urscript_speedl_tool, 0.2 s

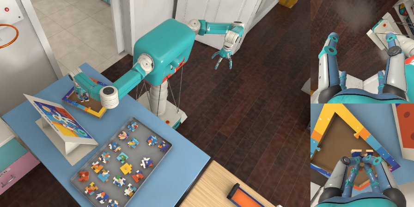R -416 1182 873, 0 100 0, -88 0 47, 7, tips 0 -10 123, 10 0 123, 0 10 123, -11 0 123. L 516 1066 1120, 0 100 0, -65 0 -76, 126, tips 0 73 123, 73 0 123, 0 -73 123, -73 0 123. Base. Camera 1277, 4 82 58, 100 -5 0

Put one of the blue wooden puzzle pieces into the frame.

speedl(in_tool([-0.134, 0.220, 0.000, -0.03, 0.00, 1.24]), a=5) # right
rq_move(255) # right
set_thumb([0.000, 0.000, 0.000]) # right
set_index([0.000, 0.000, 0.000]) # right
set_middle([0.000, 0.000, 0.000]) # right
set_ring([0.000, 0.000, 0.000]) # right
speedl(in_tool([0.000, 0.000, 0.000, 0.00, 0.00, 0.00]), a=5) # left
rq_move(0) # left
set_thumb([0.000, 0.000, 0.000]) # left
set_index([0.000, 0.000, 0.000]) # left
set_middle([0.000, 0.000, 0.000]) # left
set_ring([0.000, 0.000, 0.000]) # left
set_base([0.000, 0.000, 0.00])
